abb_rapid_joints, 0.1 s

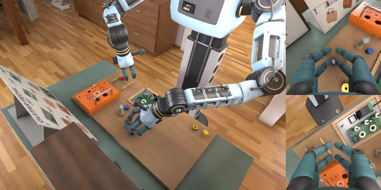R joints 50 38 -64 104 72 -95 1, 404 -119 115, -17 11 -98, 53 85 0, 3, tips 19 -9 131, 19 10 131, -19 11 131, -19 -11 131. L joints 42 33 -61 83 61 -41 76, 581 66 73, 44 -53 -73, -78 -63 0, 9, tips 19 12 131, 19 -13 131, -19 -13 131, -19 13 131. Torso joints 706. Base. Camera 875 367 665, -54 -46 -71, -68 73 5
T_ROB_R: MoveAbsJ [50.4,38.4,-64.5,104.2,72.3,-95.5,0.7], vmax, fine, tool0;
T_ROB_R: g_MoveTo 3.2;
T_ROB_R: Set_thumb [18.6,-9.1,131.3];
T_ROB_R: Set_index [18.6,10.2,131.1];
T_ROB_R: Set_middle [-18.6,10.6,131.2];
T_ROB_R: Set_ring [-18.6,-10.7,131.1];
T_ROB_L: MoveAbsJ [42.2,33.5,-61.1,83.3,61.5,-41.2,76.1], vmax, fine, tool0;
T_ROB_L: g_MoveTo 8.7;
T_ROB_L: Set_thumb [18.8,12.4,130.8];
T_ROB_L: Set_index [18.6,-12.5,131.0];
T_ROB_L: Set_middle [-18.6,-12.8,130.9];
T_ROB_L: Set_ring [-18.6,12.7,131.4];
Set_torso [706.0];
Set_base [0.0,0.0,0.0];

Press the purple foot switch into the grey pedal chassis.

T_ROB_R: MoveAbsJ [45.0,36.4,-59.5,104.5,75.6,-89.7,22.9], vmax, fine, tool0;
T_ROB_R: g_MoveTo 0.0;
T_ROB_R: Set_thumb [18.6,-4.6,131.2];
T_ROB_R: Set_index [18.6,5.2,131.1];
T_ROB_R: Set_middle [-18.6,5.6,131.2];
T_ROB_R: Set_ring [-18.6,-5.7,131.2];
T_ROB_L: MoveAbsJ [42.1,33.5,-61.1,83.3,61.5,-41.1,76.0], vmax, fine, tool0;
T_ROB_L: g_MoveTo 8.6;
T_ROB_L: Set_thumb [18.8,12.8,130.8];
T_ROB_L: Set_index [18.6,-12.8,131.1];
T_ROB_L: Set_middle [-18.6,-11.8,130.6];
T_ROB_L: Set_ring [-18.6,11.2,131.1];
Set_base [-0.1,0.2,0.0];
